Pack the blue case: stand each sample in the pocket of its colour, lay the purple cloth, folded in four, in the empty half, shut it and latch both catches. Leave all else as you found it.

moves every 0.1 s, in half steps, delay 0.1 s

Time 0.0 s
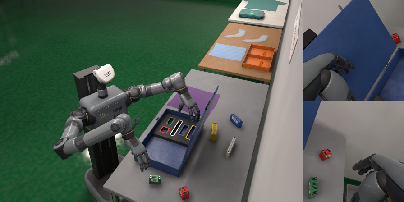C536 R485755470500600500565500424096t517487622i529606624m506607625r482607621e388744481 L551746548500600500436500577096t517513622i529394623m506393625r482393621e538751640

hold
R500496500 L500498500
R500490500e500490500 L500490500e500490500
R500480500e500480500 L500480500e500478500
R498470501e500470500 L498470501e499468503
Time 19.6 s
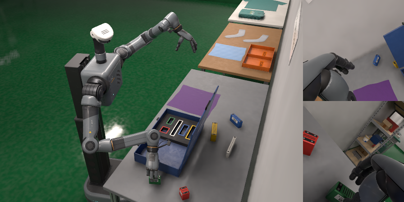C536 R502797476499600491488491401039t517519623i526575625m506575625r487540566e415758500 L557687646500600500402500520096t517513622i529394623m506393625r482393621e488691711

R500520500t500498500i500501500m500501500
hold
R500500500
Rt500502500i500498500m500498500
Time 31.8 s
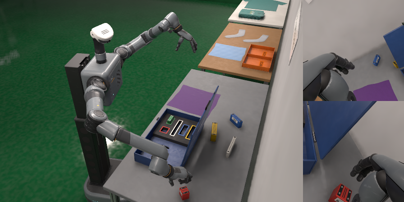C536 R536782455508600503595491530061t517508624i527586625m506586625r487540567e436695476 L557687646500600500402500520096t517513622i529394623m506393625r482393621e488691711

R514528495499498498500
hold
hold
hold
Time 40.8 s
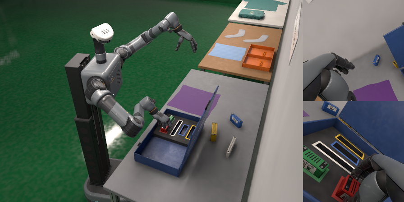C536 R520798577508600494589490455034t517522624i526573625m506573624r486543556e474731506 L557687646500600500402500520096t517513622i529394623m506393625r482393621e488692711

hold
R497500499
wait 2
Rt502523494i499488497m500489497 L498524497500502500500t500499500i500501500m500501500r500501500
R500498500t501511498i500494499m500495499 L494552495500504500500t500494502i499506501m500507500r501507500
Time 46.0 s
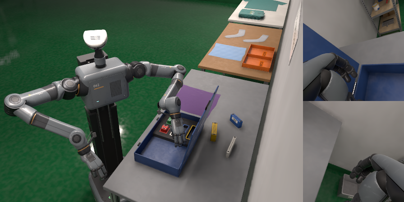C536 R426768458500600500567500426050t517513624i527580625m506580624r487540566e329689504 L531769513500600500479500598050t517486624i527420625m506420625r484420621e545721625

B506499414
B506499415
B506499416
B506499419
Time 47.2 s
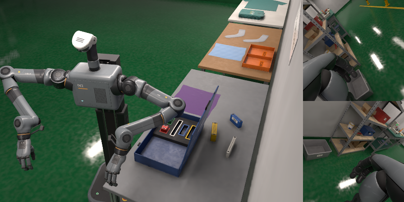C536 R334768480500600500504500400050t517513624i527580625m506580624r487540566e289689578 L449769454500600500547500588050t517486624i527420625m506420625r484420621e533721530

B503499453
L503500500 B503499457
B502499463
B502500469
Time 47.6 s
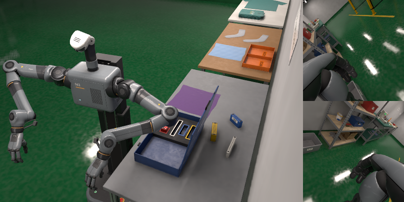C536 R318768492500600499489499401050t517513624i527580625m506580624r487540566e288689595 L428768450500600500559500581050t517486624i527420625m506420625r484420621e522721513

B502500474
R501498499 B501500480
L503500500500498500500 B500500486
B500500492
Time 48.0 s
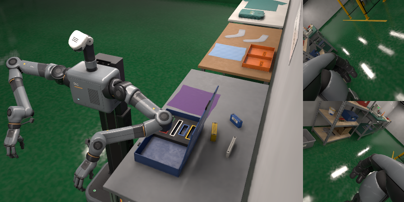C536 R310768500500600500481500402050t517513624i527580625m506580624r487540566e289689605 L416769448500600500566500576050t517486624i527420625m506420625r484420621e515721504

R503500500
B495500500
B487500500
B478500498
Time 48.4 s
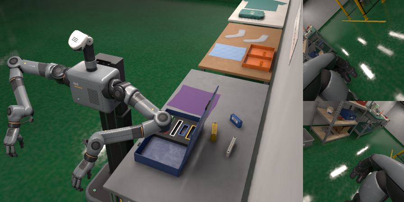C536 R309769501500600500480500402050t517513624i527580625m506580624r487540566e289689607 L415769449500600500566500575050t517486624i527420625m506420625r484420621e514720504

B471500496
B464500494
B458500493
B452500493
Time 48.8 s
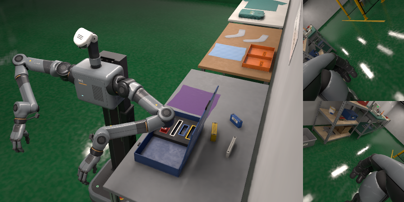C536 R314769510500600500480500402050t517513624i527580625m506580624r487540566e294689618 L419769458500600500566500575050t517486624i527420625m506420625r484420621e520720515

B447500494
B442501494
B437501493
B434501494
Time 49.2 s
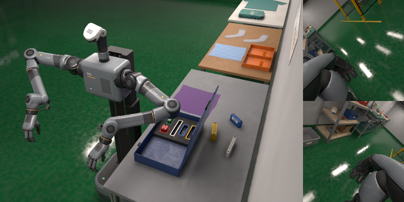C536 R324769533500600500479500402050t517513624i527580625m506580624r487540566e305689640 L429769480500600500567500575050t517486624i527420625m506420625r484420621e529720534

B432501496
B429501496
B428501496
B428501496
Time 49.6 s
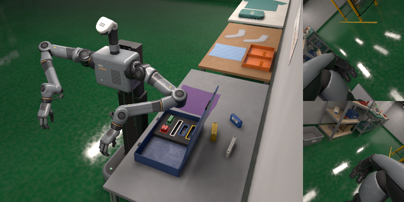C536 R336769562500600500477500403050t517513624i527580625m506580624r487540566e319689668 L440769507500600500568500574050t517486624i527420625m506420625r484420621e541720559

B429501496
B431501497
B434500498
B437500498
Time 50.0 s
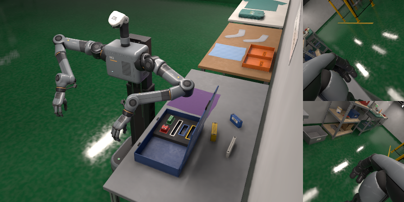C536 R350768591500600499476499403050t517513624i527580625m506580624r487540566e333689697 L453768535500600500569500573050t517486624i527420625m506420625r484420621e554720585

B441500498
B446500497
R498500499 B451500498
B457500497
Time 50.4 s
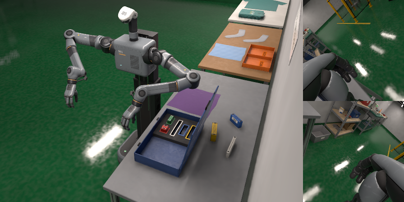C536 R362768614500600499475499403050t517513624i527580625m506580624r487540566e346689721 L465768557500600500569500572050t517486624i527420625m506420625r484420621e566721607

B464500497
B471500498
B478500499
B486500500
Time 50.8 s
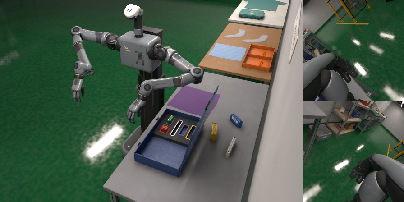C536 R369768630500600499475499403050t517513624i527580625m506580624r487540566e354689736 L471768572500600500570500572050t517486624i527420625m506420625r484420621e574721621

B494500500
B499500505
L498502496 B500500514
B501500526
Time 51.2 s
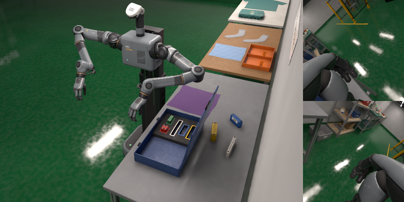C536 R371768633500600499475499403050t517513624i527580625m506580624r487540566e356689739 L473768575500600500570500572050t517486624i527420625m506420625r484420621e575720624

R503498500 L504498501 B501500538
B501500548
R504500498 B501500556
L503502500 B502500563
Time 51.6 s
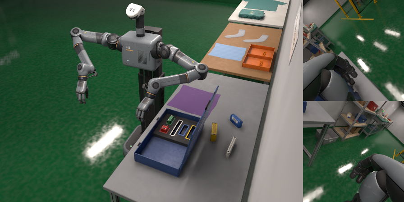C536 R379768621500600499485499401050t517513624i527580625m506580624r487540566e354689726 L487768574500600500562500578050t517486624i527420625m506420625r484420621e584720633

R501500499 B502500568
R502500499500498500500 B502500573
B502500577
L503498500 B502500580
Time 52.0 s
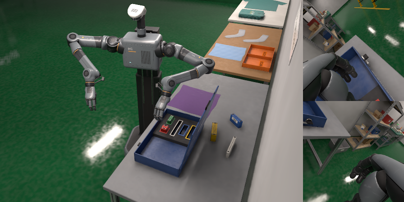C536 R401768601500600500505500400050t517513624i527580625m506580624r487540566e354689698 L516769577500600500545500589050t517486624i527420625m506420625r484420621e599720654

B502500580
B502500578
B502500576
B501500571
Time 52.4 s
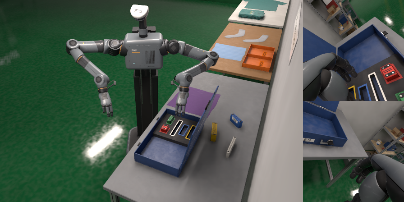C536 R430768583500600500529500404050t517513624i527580625m506580624r487540566e362689667 L548768587500600500523500597050t517486624i527420625m506420625r484420621e610720683

B501500565
B501500557
R498498500 L498500500 B502500548
B501500538
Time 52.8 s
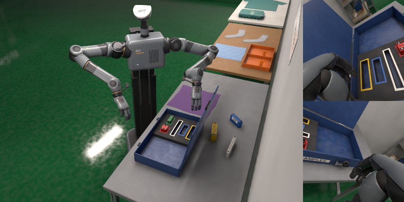C536 R457768575500600500547500412050t517513624i527580625m506580624r487540566e374689643 L572768602500600500503500600050t517486624i527420625m506420625r484420621e614720708

R496500499 L498500498 B501500527
B501500516
R496500502500502500500 L496498498
hold
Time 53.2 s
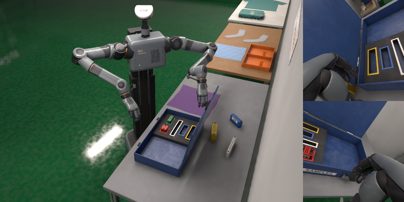C536 R470768572500600500555500417050t517513624i527580625m506580624r487540566e381689633 L581769610500600500494500600050t517486624i527420625m506420625r484420621e614720719

R498500500
hold
hold
hold
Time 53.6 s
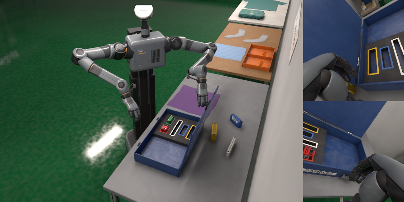C536 R469768572500600500555500416050t517513624i527580625m506580624r487540566e381689633 L581768609500600500494500600050t517486624i527420625m506420625r484420621e614720718

E502500
E520500
E550500
E584500
E610500
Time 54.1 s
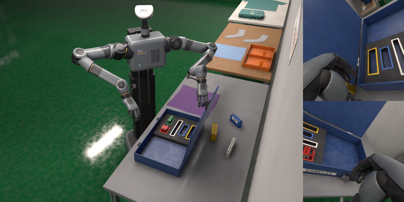C536 R469768572500600500554500416050t517513624i527580625m506580624r487540566e381689634 L581768609500600500494500600050t517486624i527420625m506420625r484420621e614720718

E621500
E615500
E591500
E556500
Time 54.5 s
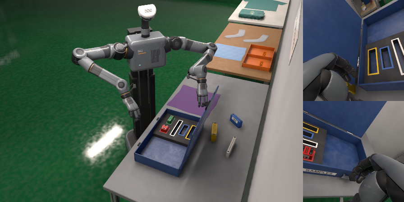C536 R469768572500600500554500416050t517513624i527580625m506580624r487540566e381689634 L581768609500600500494500600050t517486624i527420625m506420625r484420621e614720718

hold
hold
hold
hold
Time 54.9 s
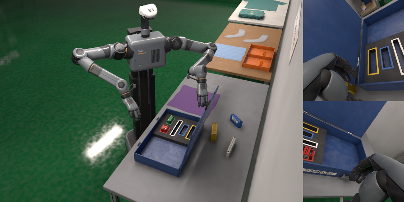C536 R469768572500600500555500416050t517513624i527580625m506580624r487540566e381689634 L581768609500600500494500600050t517486624i527420625m506420625r484420621e614720718

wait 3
Lt500503500i500496501m500498500r500501500
Lt500511501i501487501m500492501r501515495
Lt500520500i502482500m500482501r503533478
Lt500522498i502479498m500477500r502536459
Lt500516497m500481499r501523456
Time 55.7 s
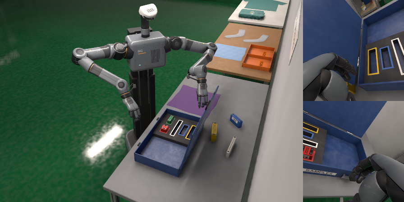C536 R469768572500600500555500416050t517513624i527580625m506580624r487540566e381689634 L581768609500600500494500600070t517497625i528408626m506412626r486436614e614720718

Lr500509471
Li500498499
Lr500501494
Lr500499496
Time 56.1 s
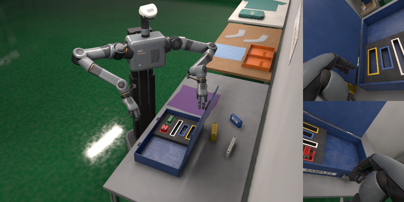C536 R469768572500600500555500416050t517513624i527580625m506580624r487540566e381689634 L581768609500600500494500600096t517512622i529395624m506393625r487460571e614720718

Lr500499497
hold
hold
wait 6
R480502487t500503500i500497500m500497500 L508502503499494507500t500491502i500501500m500503500
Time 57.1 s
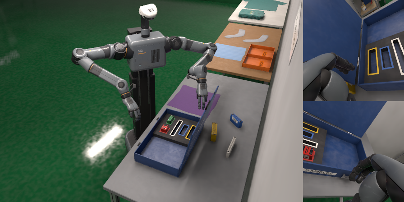C536 R469768572500600500555500416050t517513624i527580625m506580624r487540566e381689634 L581768609500600500494500600096t517513622i529397625m506393625r487460567e614720718

R456504472t500504500i500498500m500498500 L518506507497486513500t500485502i499506500m500509500
R432508464t501513498i500494499m500495499r500500498 L528508510495480519500t500483502i499510500m500512500
R417510462t500502500i500498500m500499500r500500501 L533510511494476523500t500487500i499509499m500511500
R421508471t500498500i500500501r500500501 L534512512494474526500t500490500i499509499m500512500
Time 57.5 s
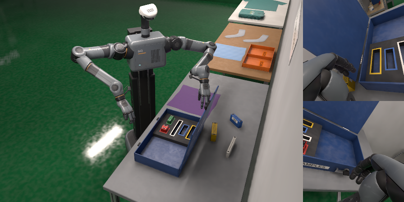C536 R461769567500600500555500416042t517518623i526577625m506578624r487540566e379688637 L584769610492600498485501599080t517499624i528405626m506401625r487460567e613720722

R431506481i500502501 L535514510492474527500t500495500i499509500m500512500
R428508491i500501500 L535516510492474527500t500497500i500505500m500506500
R422510502 L535516510492474527500i500504500m500505500
R424508509 L532516508490474525500t500496500i500501500m500500499
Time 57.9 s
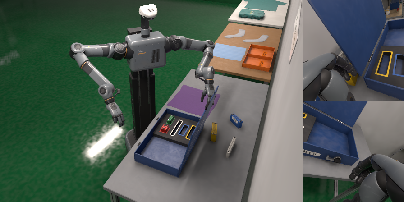C536 R444771563500600500555500416043t517517623i526577625m506577624r487540567e376684643 L591772612473596489466501594059t517491624i527415625m506414625r487460567e612720730

R432508515 L531518506489474524500t500489499i500504500m500504499r500500498
R432510525 L532520505487474526500t500499500i500501500m500502500r500501500
R430510534 L532520505486474524500t500503500r500500501
R439508535 L530522504484474523500r500500501
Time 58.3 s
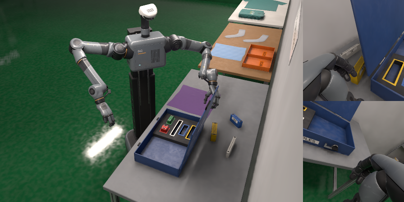C536 R426773567500600500555500416044t517517623i526577625m506577624r487540567e373680652 L599776613457586472446500584051t517485624i527418625m506417624r487460566e608726737

R454506532 L529522502484474523500
R475504518 L527524498483474522500
L527526496481474521500
L525530494481474521500
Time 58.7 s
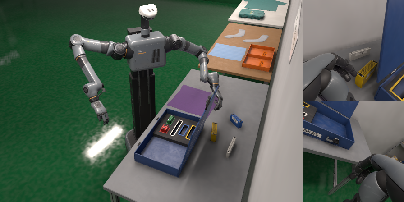C536 R418774573500600500555500416044t517516623i526577625m506577624r487540567e373676659 L605781613451573453430500572055t517489624i527417625m506417625r487460567e601737742

L522528492479474519500
L520530491478474518500
L520530491478474518500
L520530488478474518500
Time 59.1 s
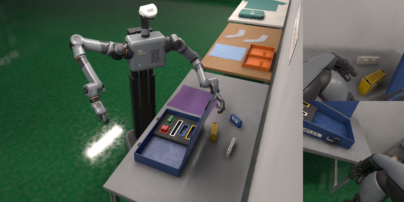C536 R418775572500600500555500416044t517516623i526577625m506577624r487540567e373676659 L610786610452557433418499557055t517489624i527417625m506417625r487460567e588752743

L519532482478474518500
L514534476479474517500
L508536468480476515500
L497532459487484510500
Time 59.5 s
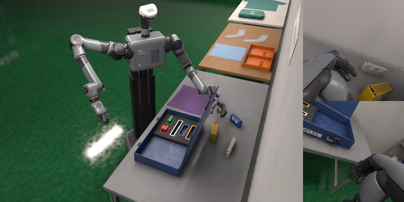C536 R418774572500600500555500416044t517516623i526577625m506577624r487540567e373676659 L614792607459541418410496543055t517489624i527417625m506417625r487460567e573765737

L486524456493492505500
L488512470
hold
hold
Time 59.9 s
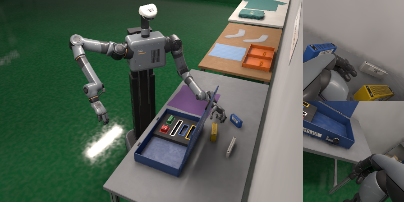C536 R418775572500600500555500416044t517516623i526577625m506577624r487540567e373676659 L612797598464533413407494536055t517489624i527417625m506417625r487460567e564771727

hold
hold
hold
hold
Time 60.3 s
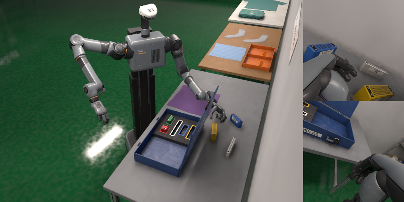C536 R418775572500600500555500416044t517516623i526577625m506577624r487540567e373676659 L612797598464533413407494536055t517489624i527417625m506417625r487460567e563771727

hold
R500500500
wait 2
L493506479501504498500t500497500i500501500m500501500
L487514462501506498500t500490499i500505499m500505499r500500498
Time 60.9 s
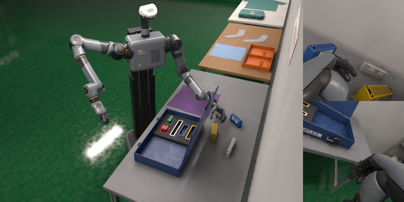C536 R418775572500600500555500416044t517516623i526577625m506577624r487540567e373676659 L612797598464534413407494536055t517489624i527417625m506417625r487460567e563771727

L485518455500506500500t500497500i500501500m500501500r500500499
L482518458500504500500t501490499i500505500m500505499r500500498
L483514463t500503500i500500501m500500501r500500501
L485512470
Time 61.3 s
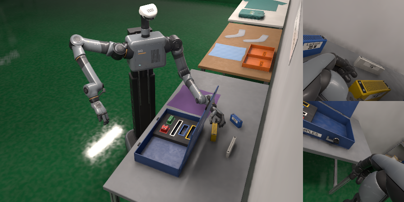C536 R418775572500600500555500416044t517516623i526577625m506577624r487540567e373676659 L609800589460534415409494540046t517483623i527420625m506420624r487460566e565772719

L492506484t500506501i500498500
Lm500499500
Lt500501500
Lt500496500i500503500m500504500
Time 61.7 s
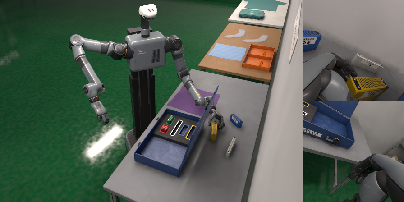C536 R418775572500600500555500416044t517516623i526577625m506577624r487540567e373676659 L607802585460534415409494540050t517487624i527420625m506420625r487460566e564773715

Lt500494500i500505500m500505500
Lm500505500
Lt500495500i500505500m500506500
Lt500496500i500505500m500506500
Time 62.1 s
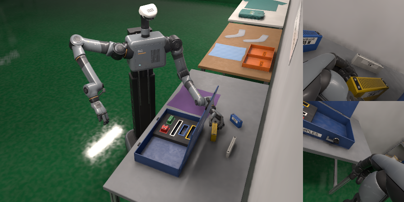C536 R418775572500600500555500416044t517516623i526577625m506577624r487540567e373676659 L607802585461534415409494540040t517482624i526424625m506425625r487460567e564773715

Lt500496500i499505500m500506500
Lt500496500i499505500m500506500
Lt500500499i499505500m500501500
Lt500498499i500501499m500502499
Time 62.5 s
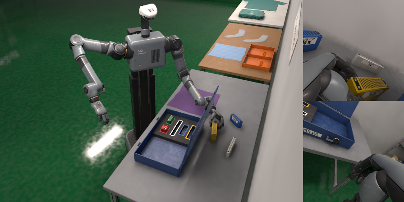C536 R418775572500600500555500416044t517516623i526577625m506577624r487540567e373676659 L607802586461534415409494540032t517479624i526430625m506431625r487460567e563773715

Lt501488498i500504499m500506498r500500499
Lt502478495i499508498m500510496r500500497
Lt502472492i499512497m500513495
L500498503i499513497r500500497
L507494513m500514495r500500497
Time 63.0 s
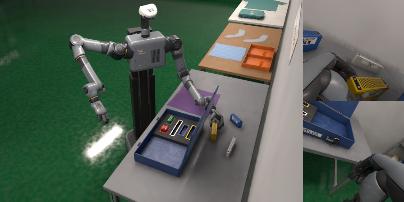C536 R418775572500600500555500416044t517516623i526577625m506577624r487540567e373676659 L607802586461534415408494540029t517477623i526431625m506431625r487460564e563773715

L515490530
L524488550r500500497
L533494565
L535496571i499513496r500500497
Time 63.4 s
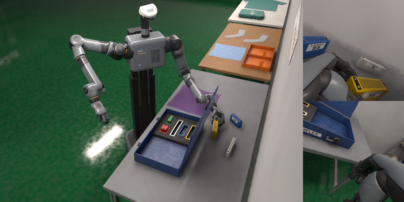C536 R418775572500600500555500416044t517516623i526577625m506577624r487540567e373676659 L611800593461534415408494540029t516476623i526431625m506431625r487460560e566771721

L535496571
L535498571
L536498570t504474493r500499499
L533498567
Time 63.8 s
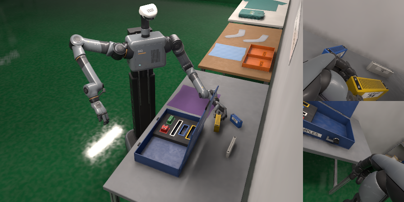C536 R418775572500600500555500416044t517516623i526577625m506577624r487540567e373676659 L619800609461534415408494540029t516476623i525431625m506431625r487460558e573765736

L530498562
L522504546r500499499
L513510526t503480495i499510498m500511497
L505508509t501493499i500503499m500504499
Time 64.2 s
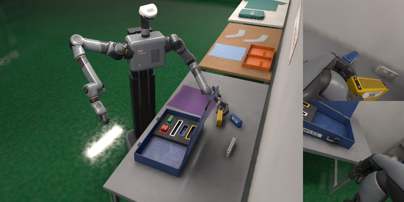C536 R418775572500600500555500416044t517516623i526577625m506577624r487540567e373676659 L624801621461534415408494540029t517477624i525431625m506431625r487458557e580757746

Lt500501500i500499500m500499500r500501501
L500500500t500501500i500499500
Lt500501500i500498500m500498500
Lt500502500i500498500m500498500
Lt500505500i501494500m500494500r500500501
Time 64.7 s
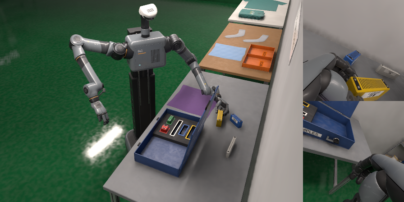C536 R418775572500600500555500416044t517516623i526577625m506577624r487540567e373676659 L625802621461534415408494540034t516479624i526429625m506429625r487459558e581756746

Lt501509499i501491500m500491499r500501505
Lt501507500r500501506
Lt500503500r500501506
Li500499500m500499500r500500504
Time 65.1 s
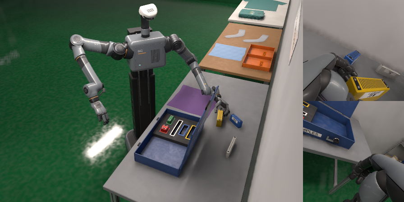C536 R418775572500600500555500416044t517516623i526577625m506577624r487540567e373676659 L625802621461534415408494540050t517487624i527420625m506420624r487460563e581756746

hold
L500496500t500502500i500498500m500498500r500500502
L502478504t500503500i500497500m500497500r500500501
L502458507502500497500
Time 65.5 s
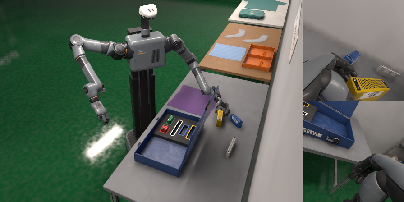C536 R418775572500600500555500416044t517516623i526577625m506577624r487540567e373676659 L625801621461534415408494540052t517487624i527419625m506419624r487460566e581756746

L499452504512498492500
L497458498522494485500e459528500
L496470492526490480500e454538484
L496482486527490478500e458538472
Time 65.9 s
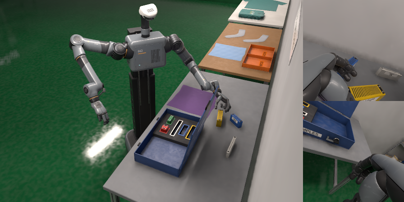C536 R418775572500600500555500416044t517516623i526577625m506577624r487540567e373676659 L625792622466547418407497537056t517489624i527417625m506417624r487460567e576758748

L492488484529492480500
L492490484529492480500
L492490484527490478500
L492490484527490478500
